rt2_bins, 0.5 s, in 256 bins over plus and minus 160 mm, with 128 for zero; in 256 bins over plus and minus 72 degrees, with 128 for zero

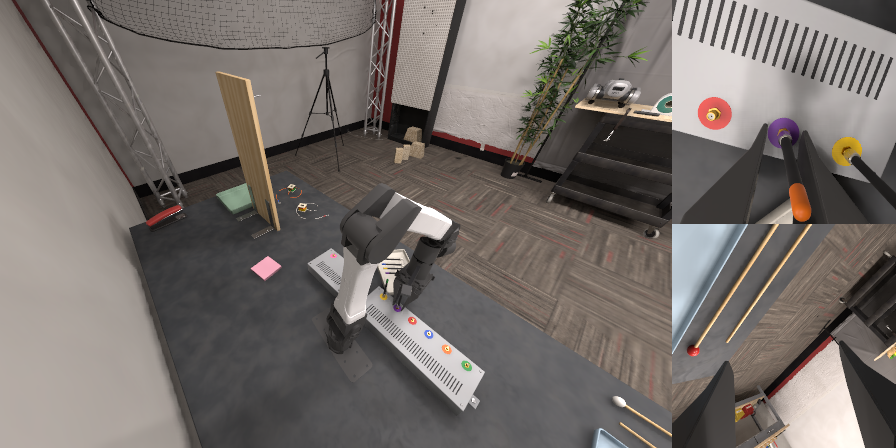R 363 -298 176, 74 4 -67, 37 81 46, 75. L 238 265 63, -30 -7 -95, -24 97 1, 24. Camera -112 70 656, 44 63 -64, 82 -57 0

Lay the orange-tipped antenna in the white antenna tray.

0 128 128 128 128 128 128 0 127 127 131 128 130 47 174
